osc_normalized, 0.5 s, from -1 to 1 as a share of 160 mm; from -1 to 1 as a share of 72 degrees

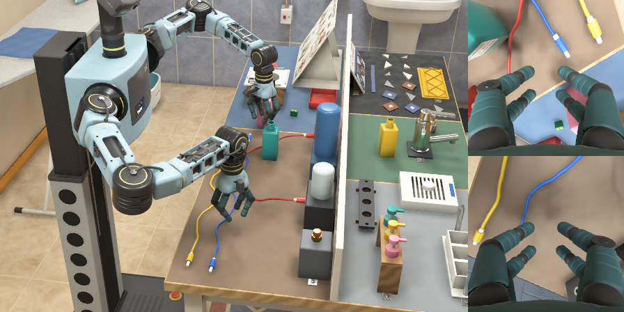R 413 -216 86, 2 -1 -100, 78 62 1, 28, tips 18 -22 131, 19 22 131, -19 22 131, -19 -22 131. L 426 326 94, 0 0 -100, -79 61 0, 28, tips 19 22 131, 19 -22 131, -19 -22 131, -19 22 131. Base. Camera 650 -1605 1136, -14 84 -53, 99 16 0

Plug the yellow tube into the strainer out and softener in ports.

[-0.341, -0.345, -0.020, 0.002, -0.001, -0.283, 0.49, 0.000, 0.000, 0.000, 0.000, 0.000, 0.000, 0.000, 0.000, 0.000, 0.000, 0.000, 0.000, -0.385, -0.087, -0.052, 0.002, -0.002, 0.275, 0.50, 0.000, 0.000, 0.000, 0.000, 0.000, 0.000, 0.000, 0.000, 0.000, 0.000, 0.000, 0.000, 0.000, 0.000, 0.000]
